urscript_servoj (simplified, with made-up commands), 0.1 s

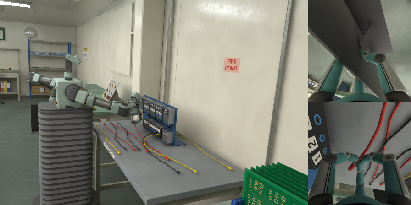R joints 71 24 -67 87 113 -119 -66, 555 -92 69, 4 12 -99, -96 28 -1, 5, tips 0 -12 133, 9 7 131, -6 5 133. L joints 78 147 -107 112 -122 68 -136, -64 678 51, -2 25 -97, 3 -97 -25, 0, tips 0 7 146, 5 -6 146, -4 -6 145. Torso joints 374. Base. Camera -179 -2113 650, 40 90 -18, 91 -40 6
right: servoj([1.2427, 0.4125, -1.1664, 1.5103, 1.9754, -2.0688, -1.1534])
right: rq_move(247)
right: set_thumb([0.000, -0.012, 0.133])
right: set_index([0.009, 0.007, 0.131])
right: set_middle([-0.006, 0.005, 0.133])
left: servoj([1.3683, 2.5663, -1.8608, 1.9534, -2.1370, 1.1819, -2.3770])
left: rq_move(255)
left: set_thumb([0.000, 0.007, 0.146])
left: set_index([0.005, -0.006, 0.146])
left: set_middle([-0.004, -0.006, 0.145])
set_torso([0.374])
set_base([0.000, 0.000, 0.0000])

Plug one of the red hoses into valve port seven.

right: servoj([1.2896, 0.5387, -1.2085, 1.6861, 2.0391, -2.0526, -0.8992])
right: rq_move(255)
right: set_thumb([0.000, -0.007, 0.130])
right: set_index([0.006, 0.004, 0.129])
right: set_middle([-0.001, 0.001, 0.128])
left: servoj([1.3626, 2.5704, -1.8527, 1.9602, -2.1364, 1.1849, -2.3755])
left: rq_move(152)
left: set_thumb([0.000, -0.031, 0.114])
left: set_index([-0.035, 0.021, 0.097])
left: set_middle([0.034, 0.020, 0.099])
set_base([0.000, 0.000, 0.0005])
